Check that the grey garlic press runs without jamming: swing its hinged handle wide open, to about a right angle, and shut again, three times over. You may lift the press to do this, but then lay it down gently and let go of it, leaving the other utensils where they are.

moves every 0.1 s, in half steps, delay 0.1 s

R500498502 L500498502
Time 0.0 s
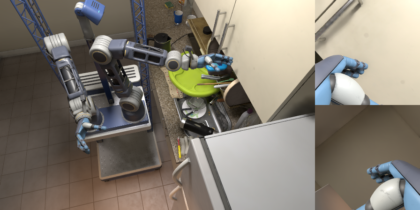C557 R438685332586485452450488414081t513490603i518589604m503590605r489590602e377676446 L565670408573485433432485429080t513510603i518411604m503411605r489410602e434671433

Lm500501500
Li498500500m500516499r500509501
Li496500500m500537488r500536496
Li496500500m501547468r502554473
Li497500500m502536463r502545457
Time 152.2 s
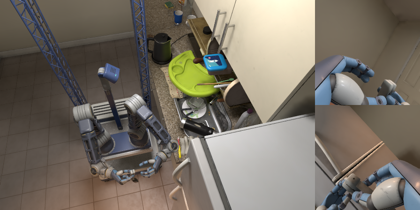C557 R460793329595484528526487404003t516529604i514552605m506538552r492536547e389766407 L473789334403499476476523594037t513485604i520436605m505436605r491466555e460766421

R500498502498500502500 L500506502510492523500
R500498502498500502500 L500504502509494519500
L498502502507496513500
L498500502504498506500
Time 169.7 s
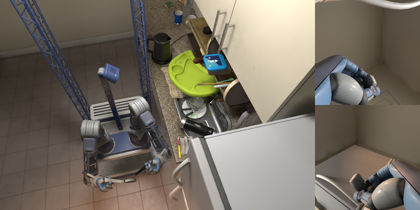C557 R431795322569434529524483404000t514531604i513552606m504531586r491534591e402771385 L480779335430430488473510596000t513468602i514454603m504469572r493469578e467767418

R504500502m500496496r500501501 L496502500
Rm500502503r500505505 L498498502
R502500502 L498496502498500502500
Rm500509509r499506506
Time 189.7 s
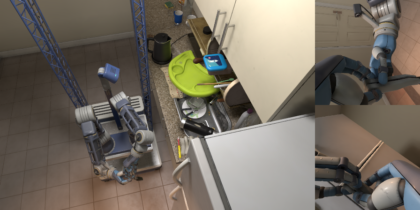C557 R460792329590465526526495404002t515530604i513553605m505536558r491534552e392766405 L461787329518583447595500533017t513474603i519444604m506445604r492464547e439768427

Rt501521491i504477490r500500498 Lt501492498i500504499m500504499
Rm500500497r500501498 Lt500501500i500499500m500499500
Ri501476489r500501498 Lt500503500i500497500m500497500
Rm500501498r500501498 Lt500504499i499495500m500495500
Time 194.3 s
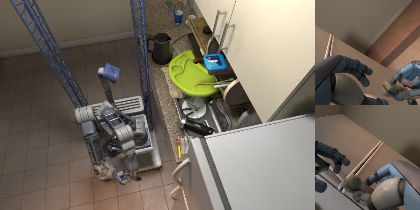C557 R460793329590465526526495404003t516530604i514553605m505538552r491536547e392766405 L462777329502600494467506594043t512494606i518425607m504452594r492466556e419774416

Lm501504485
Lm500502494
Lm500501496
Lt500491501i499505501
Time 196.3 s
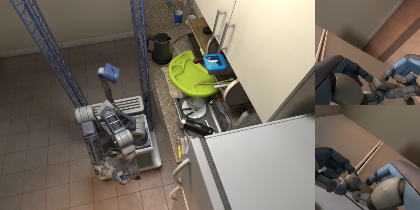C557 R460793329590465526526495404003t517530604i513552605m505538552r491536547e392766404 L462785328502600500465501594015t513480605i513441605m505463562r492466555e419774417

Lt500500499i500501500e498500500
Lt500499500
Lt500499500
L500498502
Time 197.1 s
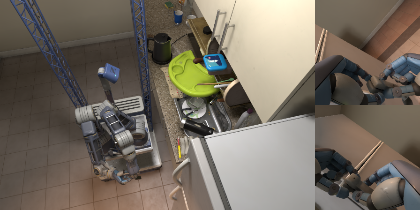C557 R460793329590465526526495404003t517530604i513552605m505538552r491536547e392766405 L462786329502600500465501594012t513479604i512444606m505464562r492466556e419774417

Lt500496500i501507500
Lt500497499i501506498
Lt501487496i502515494m500500498r500500498
Lt502478492i504522490m500500497
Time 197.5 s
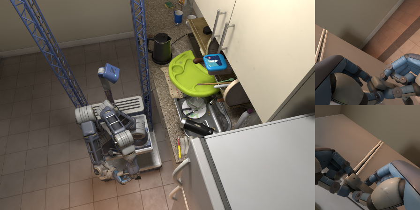C557 R460793329590465526526495404003t517530604i514552605m505538552r491536547e392766405 L462785328502600500465501594009t513477605i513448606m505463562r492466556e419774417

Lt503475490i505524488r500500497
Lt503475490i505525488m500500497
Lm500500497r500500498
Lr500500498
Lm500500497r500500498
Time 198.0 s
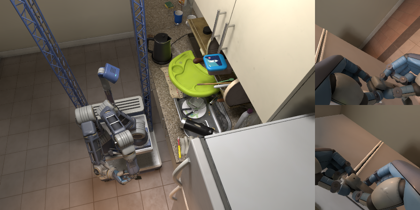C557 R460792329590465526526495404003t517530604i514552605m505538552r491536547e392766405 L462785328502600500465501594007t513476604i513449605m505463558r492466552e419774417

hold
Lm500500497r500500498
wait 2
Rt500511496i501489496 Lm500499498r500499498
Rt499500500i500499500
Rt500498500i500502500
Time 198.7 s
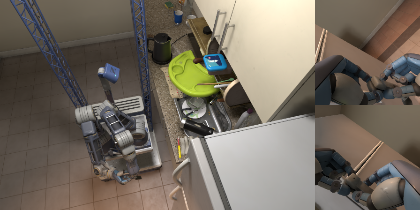C557 R460792329590465526526495404003t517530604i513552605m505538552r491536547e392766405 L462785328502600500465501594007t513476604i513449605m505463554r492466549e419774417

Rt500496500i500504500
Rt499488500i500510500m500500502r500499502 Lr499499499
Rt498487500i500511500m500499506r500498505
Rt497491500i500506500m500498506r500498506
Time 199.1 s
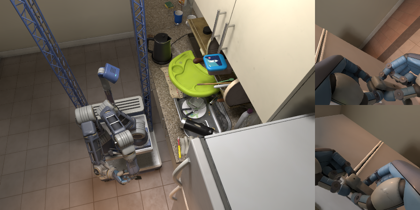C557 R460792329590465526526495404011t516524604i513557605m505538553r491536547e392766405 L462785328502600500465501594008t513476604i513449605m506462553r492465547e419774417

Ri500501500m500499506r500499505
Rt498500500m500500505r500500504
hold
hold
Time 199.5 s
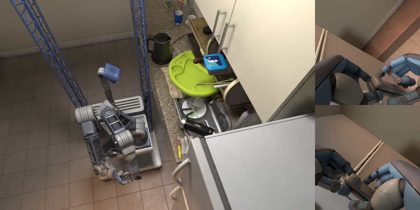C557 R460792329590465526526495404022t513516604i513563605m505537560r491534554e392766405 L462785328502600500465501594008t513476604i513449605m506462553r491464547e419774417

hold
hold
hold
hold
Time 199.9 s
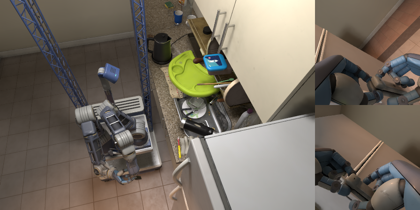C557 R460792329590465526526495404021t513516604i513563605m505537562r491534555e392766405 L462785328502600500465501594008t513476604i513449605m506462553r491464547e419774417

hold
hold
hold
hold
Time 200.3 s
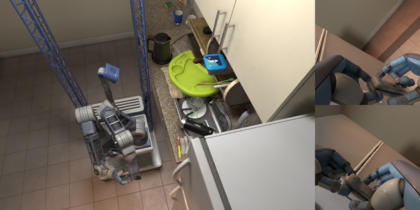C557 R460792329590465526526495404021t513516604i513563605m505537562r491534555e392766405 L462785328502600500465501594008t513476604i513449605m506462553r491464547e419774417

hold
hold
hold
hold
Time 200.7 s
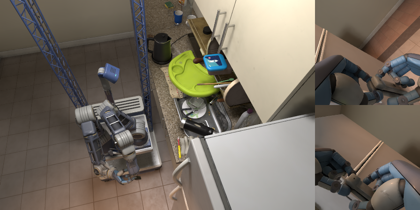C557 R460792329590465526526495404021t513516604i513563605m505537562r491534555e392766405 L462785328502600500465501594008t513476604i513449605m506462553r491464547e419774417

R490502501
R474508496
R455512489498500500500
R435512484496500504500
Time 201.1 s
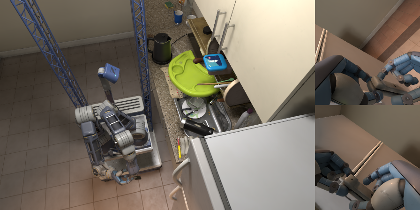C557 R457793328590465526526495404021t513516604i513563605m505537562r491534555e392766404 L462785328502600500465501594008t513476604i513449605m506462553r491464547e419774417

R421506483493500510500
R413496482489502515500
R407490480489502517500
R405488480487502519500e485502491
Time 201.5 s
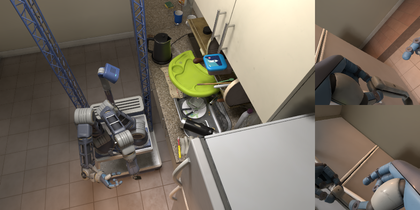C557 R441795324592472527526492404021t513516604i513563605m505537562r491534555e391766402 L462785328502600500465501594008t513476604i513449605m506462553r491464547e419774417

R407488482487502519500e483502487
R389486478484502523500
R373484475482504525500
R381486476484504523500
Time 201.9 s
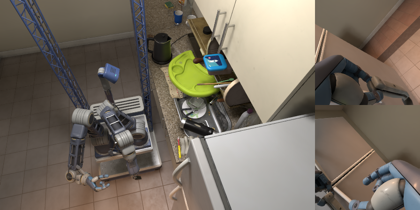C557 R424794319595486528526487404021t513516604i513563605m505537562r491534555e388767400 L462785328502600500465501594008t513476604i513449605m506462553r491464547e419774417

R409490482489502517500
R429490485491502513500
R441490490491502511500
R452494493493502510500
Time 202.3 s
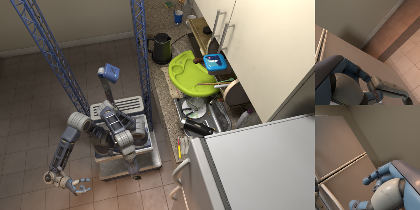C557 R403792314596503527527482405021t513516604i513563605m505537562r491534555e385768393 L462785328502600500465501594008t513476604i513449605m506462553r491464547e419774417

R468496496496502506500
R486496499498500502500
hold
hold
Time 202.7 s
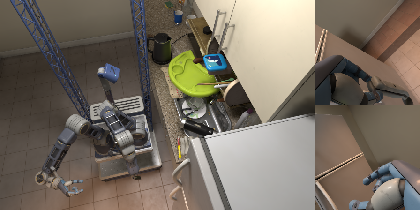C557 R395792313596508526527480406021t513516604i513563605m505537562r491534555e383769390 L462785328502600500465501594008t513476604i513449605m506462553r491464547e419774417

hold
hold
R502498502
hold
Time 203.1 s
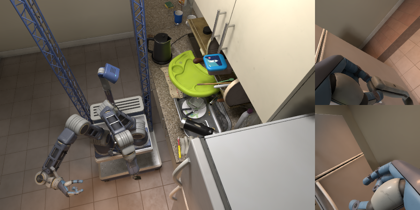C557 R395792313596508526527480406021t513516604i513563605m505537562r491534555e383769390 L462785328502600500465501594008t513476604i513449605m506462553r491464547e419774417

R502498500
hold
hold
hold
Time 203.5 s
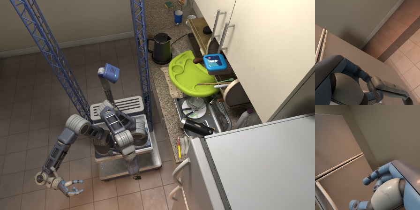C557 R396792313596508526527480406021t513516604i513563605m505537562r491534555e383769390 L462785328502600500465501594008t513476604i513449605m506462553r491464547e419774417

L510488523496496494500e478512501
L523478546493494489500e452524499
L532470564487492485500t503475490i505524489e438534496
L541462577483490481500e436540492
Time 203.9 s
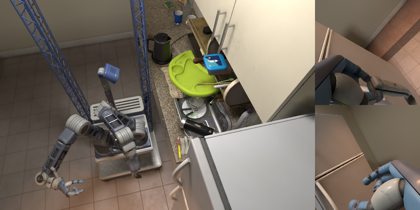C557 R396792313596508526527480406021t513516604i513563605m505537562r491534555e383769390 L465783333507600497463505593008t513476604i513449605m506462553r491464547e414777417

L542458587481488479500e446536496
L544456591482488477500e461524511
L546456591482488477500
L548458589482488477500
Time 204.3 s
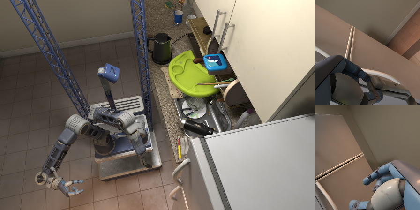C557 R396792313596508526527480406021t513516604i513563605m505537562r491534555e383769390 L474775351523596485458524587008t513476604i513449605m506462553r491464547e402784418

L548460591482488477500
L548462593482488477500
L548466593482486477500
L548470593480486477500
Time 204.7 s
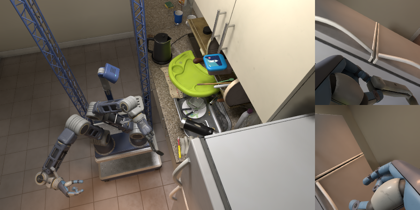C557 R396792313596508526527480406021t513516604i513563605m505537562r491534555e383769390 L486766370541588474456544579008t513476604i513449605m506462553r491464547e398787424

L548472593480488477500
L550472594482488477500
L550470594482486477500e499502540
L548472591480486477500e501502540
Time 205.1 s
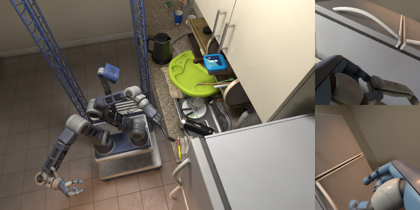C557 R396792313596508526527480406021t513516604i513563605m505537562r491534555e383769390 L497759390558574467459562567008t513476604i513449605m506462553r491464547e397788430

L546474589478486474500e501502514
L544478585478486472500e501498488
L541480581478486472500e504496476
L537482577478486472500e508492472
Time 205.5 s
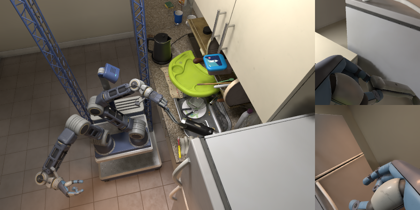C557 R396792313596508526527480406021t513516604i513563605m505537562r491534555e383769390 L508753409574556463466579551007t513476604i513449606m506462553r491464547e397788434

L535482577478484472500e514488475
L535482577476484472500e517484485
L535486577476486472500e523482492
L533490578478486472500e531476490
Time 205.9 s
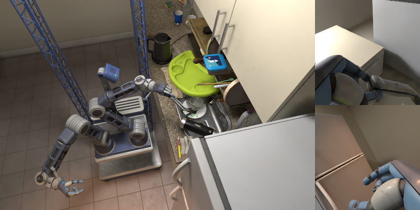C557 R396792313596508526527480406021t513516604i513563605m505537562r491534555e383769390 L516749426587533464479592533007t513475604i513449606m506462553r491464547e400785429

L528494584478486472500e535476492
L524498588476486472500e540474497
L522502590476486472500e544472505
L522502588478486472500e547472513
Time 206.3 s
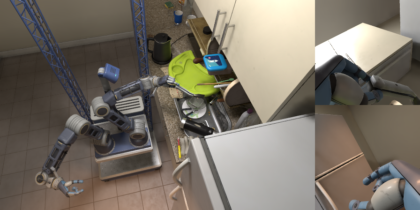C557 R396792313596508526527480406021t513516604i513563605m505537562r491534555e383769390 L523747444595509470496599516007t513475604i513448606m506462553r491464547e408780428

L521502578480486475500e547474517
L518502565481488479500e545478515
L514502553485492483500
L511500541491494487500
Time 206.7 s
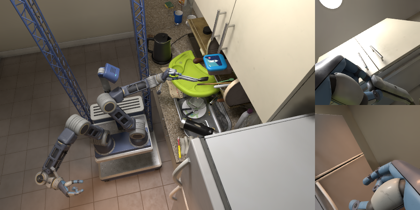C557 R396792313596508526527480406021t513516604i513563605m505537562r491534555e383769390 L527747461597488480513599501007t513475604i513448606m506462553r491464547e418774431

L504498522495496492500
hold
hold
hold
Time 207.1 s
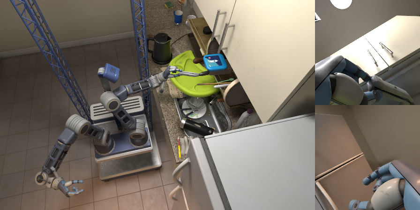C557 R396792313596508526527480406021t513516604i513563605m505537562r491534555e383769390 L528747467597481484519598497007t513475604i513448606m506462553r491464547e422773432

L505512490500500496500
L511524481499500492500
L533532486499500492500
L556532496499500492500
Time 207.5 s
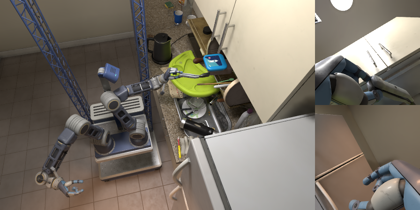C557 R396792313596508526527480406021t513516604i513563605m505537562r491534555e383769390 L530750464596478484521598497007t513475604i513448606m506462553r491464547e423772433

L570526509498500494500
L573516517
L575514521500500498500
L573512521
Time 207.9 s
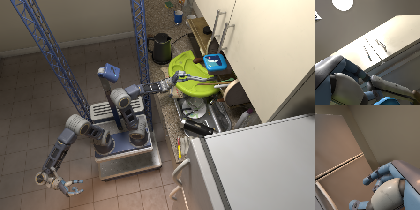C557 R396792313596508526527480406021t513516604i513563605m505537562r491534555e383769390 L544756465596475484525597496007t513475604i513448606m506462553r491464547e441767435

L569510521
L563508518
L551506513t502477491i505526488
L537504511500500500500
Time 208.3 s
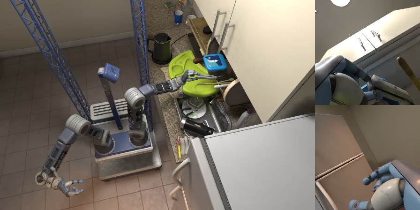C557 R396792313596508526527480406021t513516604i513563605m505537562r491534555e383769390 L559758469595475484525597496007t513475604i513448606m506462553r491464547e462766433

L521504509500500502500
L510506507500498504500
L504506504500498504500
L500504502500500504500
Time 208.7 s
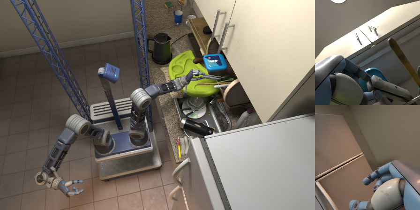C557 R396792313596508526527480406021t513516604i513563605m505537562r491534555e383769390 L565760471596477484523597497007t512475604i513448606m506462553r491464547e469767432

hold
hold
L500500502
hold
hold
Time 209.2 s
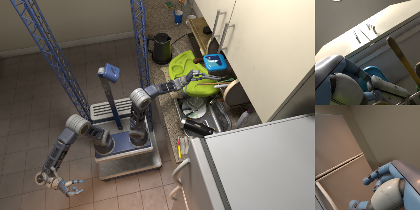C557 R396792313596508526527480406021t513516604i513563605m505537562r491534555e383769390 L565761471596479484521598497007t512475604i513448606m506462553r491464547e468767433

hold
L500500502500500500500t502488496i502514495
Lt500499500i500501500
Lt500502500i500498500
L500498502500500500500t500504500i500496500
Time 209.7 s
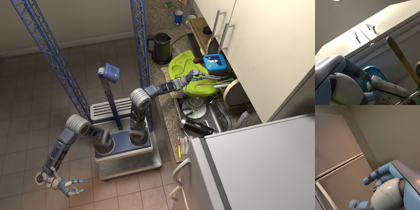C557 R396792313596508526527480406021t513516604i513563605m505537562r491534555e383769390 L565761471597479484521598497009t512476604i513447606m506462553r491464547e468767433

Lt500510500i500489499m500500502r500501502
Lt501511501i500488499m500500505r500501504
Lt501506500i500493499r500500505
Lm500500505r501501505
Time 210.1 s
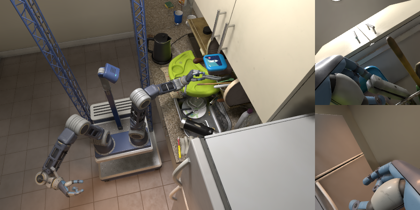C557 R396792313596508526527480406021t513516604i513563605m505537562r491534555e383769390 L565761471597479484521598497024t512485604i513436605m506462556r491465549e468767433

Lt500499500m500501504r501501504
Li499501500m500501504r500501503
Lm500501503r500500502
Li500501500
Lr500500501
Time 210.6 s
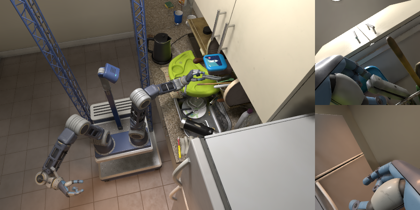C557 R396792313596508526527480406021t513516604i513563605m505537562r491534555e383769390 L565761471597479484521598497023t512485604i512436605m505464562r492466555e468767433

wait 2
L484500505
L463498508
L443496510500500502500
L429494509500500504500
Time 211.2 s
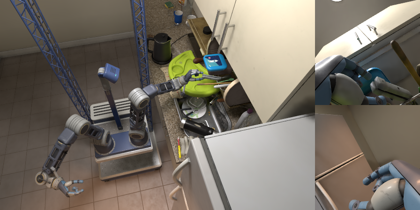C557 R396792313596508526527480406021t513516604i513563605m505537562r491534555e383769390 L561761471597479484521598497022t512485604i513436605m505464562r491466555e465766433

L419492507501500508500
L414490502501502510500e392508499
L420488501501502510500
L432488499501500510500
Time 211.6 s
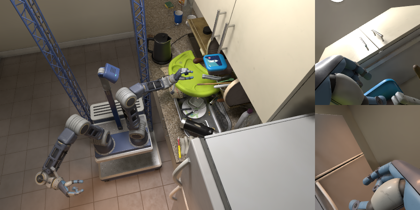C557 R396792313596508526527480406021t513516604i513563605m505537562r491534555e383769390 L544760472597484484516599497022t512485604i513436605m505464562r491466555e444767434

L446492500501500508500
L460494501502500506500
L478498503
hold
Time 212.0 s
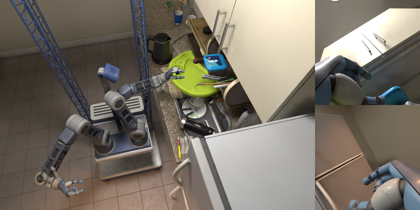C557 R396792313596508526527480406021t513516604i513563605m505537562r491534555e383769390 L532758472598490484510600499022t512485604i513436605m505464562r491466555e428770432

hold
hold
L500498502
hold
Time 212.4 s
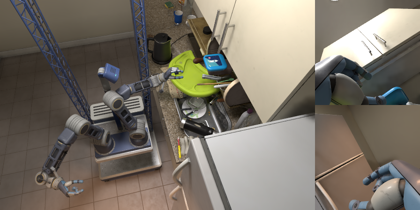C557 R396792313596508526527480406021t513516604i513563605m505537562r491534555e383769390 L531758472598491484509600499022t512485604i513436605m505464562r491466555e427771432

hold
hold
hold
hold
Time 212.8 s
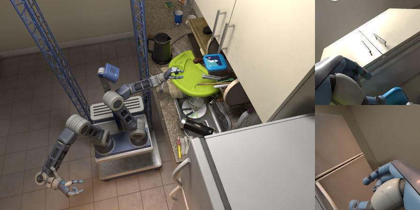C557 R396792313596508526527480406021t513516604i513563605m505537562r491534555e383769390 L531758472598491484509600499022t512485604i513436605m505464562r491466555e427771432

done
